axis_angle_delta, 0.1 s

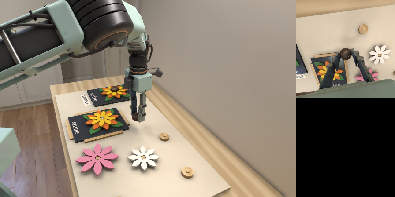R 406 437 98, 2 0 -100, 57 -82 1, 43. Base. Camera 420 -256 574, 3 86 -50, 100 0 6

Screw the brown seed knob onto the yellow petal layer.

position: -5.3 1.5 0.4; rotation: -0.01 0.07 1.00 7.0; gripper: 3.3
